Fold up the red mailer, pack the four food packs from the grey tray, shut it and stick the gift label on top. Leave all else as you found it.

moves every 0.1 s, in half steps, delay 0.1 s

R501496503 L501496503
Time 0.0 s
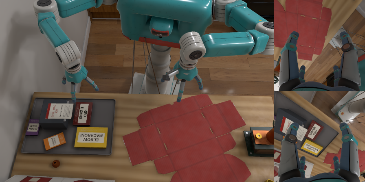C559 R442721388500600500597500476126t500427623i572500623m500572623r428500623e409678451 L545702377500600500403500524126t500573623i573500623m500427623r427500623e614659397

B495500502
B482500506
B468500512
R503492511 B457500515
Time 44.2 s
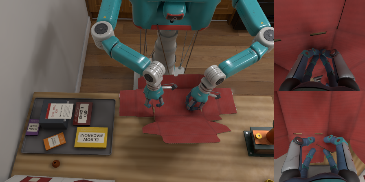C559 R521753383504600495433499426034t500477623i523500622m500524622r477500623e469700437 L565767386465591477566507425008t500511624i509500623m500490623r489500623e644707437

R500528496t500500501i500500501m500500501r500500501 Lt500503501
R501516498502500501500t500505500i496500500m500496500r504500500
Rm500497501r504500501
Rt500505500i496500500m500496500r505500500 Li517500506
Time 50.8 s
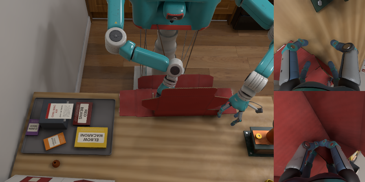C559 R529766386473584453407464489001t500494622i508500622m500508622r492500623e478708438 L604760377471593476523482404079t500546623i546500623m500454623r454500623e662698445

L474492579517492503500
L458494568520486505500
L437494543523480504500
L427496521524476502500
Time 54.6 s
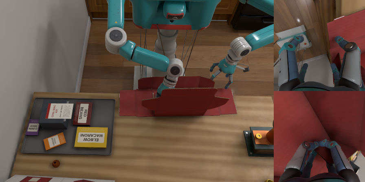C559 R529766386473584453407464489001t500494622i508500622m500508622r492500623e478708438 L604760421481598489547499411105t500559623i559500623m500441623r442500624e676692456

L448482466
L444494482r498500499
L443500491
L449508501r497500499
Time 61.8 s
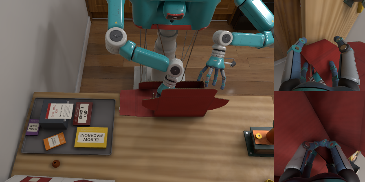C559 R530766385473584453407465489001t500494622i508500622m500508622r493500622e479708438 L588749408480570432576467444091t500551628i542500629m500447628r457500628e669720456

L471508486517522494500t500514496i517500495m500495495r483500494e489478478
L469512485523520499500t500506495i517500495m500494494r481500493
L469514490527508508500m500491494r478500493
L475516500531498515500t500495498i506500498m500496497r493500497
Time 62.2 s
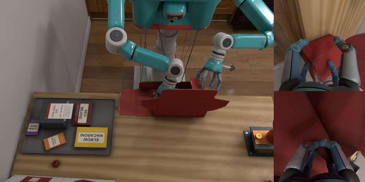C559 R530766385473584452407464490001t500494622i508500622m500508622r493500622e479708438 L582750406472579445566474429096t500557624i551500625m500447624r449500623e666717452

L477516503531492518500t500496499i501500499m500502500r503500500
L479516504533488519500t500492500i492500500m500512501r515500502
L487512502537490512500t500491500i489500500m500514501r516500502
L494506499543498506500r515500501
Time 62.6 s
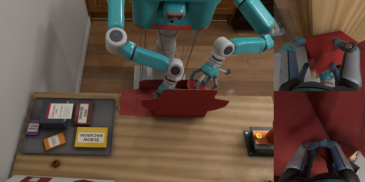C559 R530766385473584452407464490001t500494622i508500622m500508622r493500622e479708438 L577754408464586464572501431086t500550623i550500623m500450622r447500622e663719451

L501496494554512498500t500494500i492500500m500511500r515500500
L507484492562524496500t500504500i504500500m500497500r499500500
L508480493558524498500m500494500r496500500
L507484492550520500500m500492500r494500500
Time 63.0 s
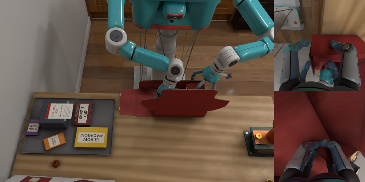C559 R530766385473584452407465490001t500494622i508500622m500508622r493500622e479708438 L578752408464593505564529429078t500546623i545500624m500455623r454500623e655715444

L503490486538512501500m500496500r495500500
L501496478522506501500t500500499m500500501r497500500
L501502466504500500500t500499500m500502500
L499508456492498498500t500498500i498500500m500503500r502500500
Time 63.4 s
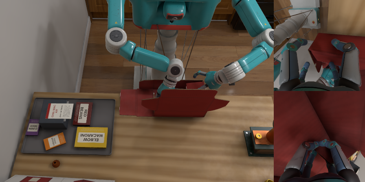C559 R530766385473584452407465490001t500494622i508500622m500508622r493500622e479708438 L579750405464588530558546433086t500549623i549500624m500450623r449500623e647713440

L498510455480496498500t500495500i493500499m500506499r508500500
L499512461472494496500t500489499i484500498m500515499r517500499
L502512471467490489500t500480497i472500494m500527495r529500495
L503510479462488481500t500477495i470500492m500530492r532500492
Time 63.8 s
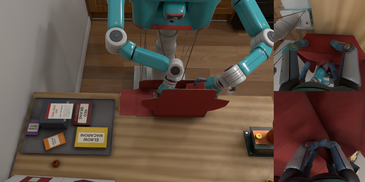C559 R530766385473584452407465490001t500494622i508500622m500508622r493500622e479708438 L578753396466593514561533428068t500541623i539500622m500459623r458500623e648711439

L504510484459488475500t500478494i474500491m500527491r531500490
L503510486459486475500t500508503i510500503m500490503r491500503
L499510486462488479500t500516505i516500504m500482505r480500506
L499512486465492481500t500519505i520500505m500477506r475500507
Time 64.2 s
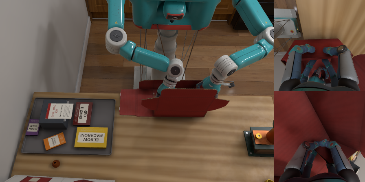C559 R530766385473584452407465490001t500494622i508500622m500508623r493500622e479708438 L579754392482597482571500429040t500528621i527500621m500474620r476500620e650709440

L500516488470496483500t500506501i508500502m500485503r490500502
L500516488474496485500t500500499i500500499m500492501r499500500
L499518490476496486500t500497499i497500499m500497500r503500499
L497518489479498488500i497500499m500502499
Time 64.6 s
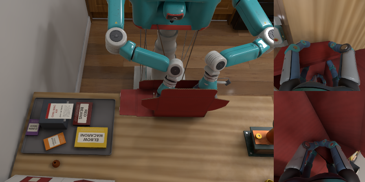C559 R530766385473584452407465490001t500494622i508500622m500508623r493500622e479708438 L579757389495592460572476435071t500538623i539500623m500453624r461500624e648710439

L498516492486498492500m500505499
L499512493491498495500i499500500m500507499
L500508496495500497500m500507500
Lm500508500
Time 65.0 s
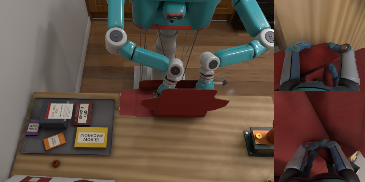C559 R530766385473584452407465490001t500494622i508500622m500508623r493500622e479708438 L579760388500588452571466439068t500537623i537500623m500456623r462500623e647712439

Lm500508500
Lm500508499
Lm500508499
hold
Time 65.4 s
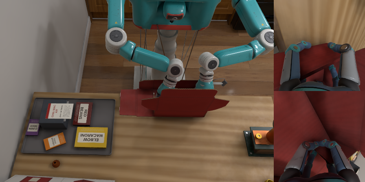C559 R530766385473584453407465490001t500494622i508500622m500508623r493500622e479708438 L579761388500587451571466439063t500537623i537500623m500460623r462500623e647712439

Lm500507499
hold
Lt500498500i498500500m500504499r503500500
L501498489500502500500t500489500i489500500m500501500r511500500
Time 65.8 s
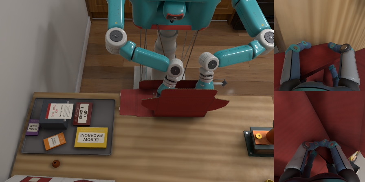C559 R530766385473584453407465490001t500494622i508500622m500508623r493500622e479708438 L579761388500587451571466439061t500537623i537500623m500463623r462500623e647712439

L504500481500504500500t500488500i488500500m500499500r512500500
L505500482t500488500i488500500r513500500
L507500488t500488500i488500500r513500500
L508500490498500499500t500488500i488500500r502500500
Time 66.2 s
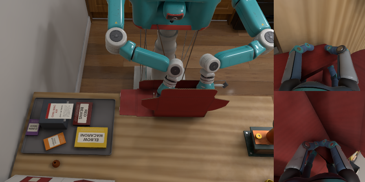C559 R530766385473584452407465490001t500494622i508500622m500508623r493500622e479708438 L579761385499587451570466437048t500522623i524500623m500461623r475500624e647712439

L508502493t500488500i488500500m500501500r498500499
L510504494t500498498i496500498m500505499r508500497
Lt500491494i485500491m500520495r525500489
L507502495t500484488i476500482m500533487r538500478
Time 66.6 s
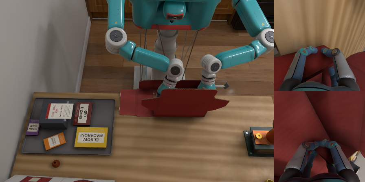C559 R530766385473584452407465490001t500494622i508500622m500508623r493500622e479708438 L580761384499587450569465437038t500515623i515500623m500464623r474500624e647712439

L509502496498498499500t500480486i472500479m500533485r541500472
L511502497m500528487
Lt500484489i476500482m499518492r536500474
Lt500488492m499509497r529501480
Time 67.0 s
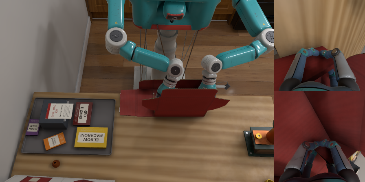C559 R530766385473584452407465489001t500494622i508500622m500508622r492500622e479708438 L581761383499586449569464438012t500508618i509500618m500483617r484500621e648712440

Li479501484m499509497r530501479
Li479501484m499509496r530501478
Li479502485m499509496r531502478
Li479502484m499509496r530502478
Li479503484m499509496r530502478
Lt499489493i481503487m498507497r528503481
L503504499t499494496i487504492m498500501r522503487
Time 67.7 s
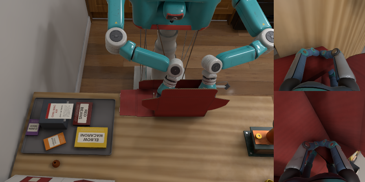C559 R530766385474584452407465489001t500494622i508500622m500508622r492500622e479708438 L581761383499586449569464437012t500508619i509500619m500483618r484500621e648712440

L503508499t499497498i492504495m498494502r518504490
L503512499t499499499i495505497m498490503r515504492
L503518499t499500500i498505499m498489503r513505494
L503522499i500503501m500499501r512503495
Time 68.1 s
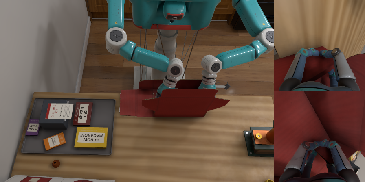C559 R530766385474584452407465489001t500494622i508500622m500508622r492500622e479708438 L581761383499586449569464438021t500510619i509500618m500475621r484500621e648712440

L503526499i502503501m500501499r510503495
L503528499t499500500i503503502r509503496
L504526500i502503501m500499500r508503496
L504522500i501503501r508502497
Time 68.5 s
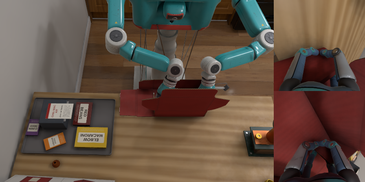C559 R530766385474584452407465489001t500494622i508500622m500508622r492500622e479708438 L581764383499586449570464438022t500511620i512500620m500476620r484500620e648714440

Li501503500m500498501r507502497
Lt499501501i498500499r507503498
Lr507503498
Li499500499m500499500r506503498
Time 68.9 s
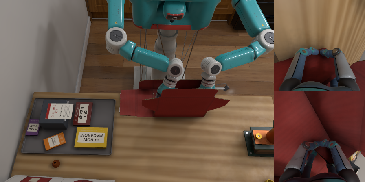C559 R530766385474584452407465489001t500494622i508500622m500508622r492500622e479708438 L581765384498587450569465437024t500512621i511500620m500474621r484500621e648714440

L503516499r506500498
L503518499
L503520499
L503520499
L503522499m500499500
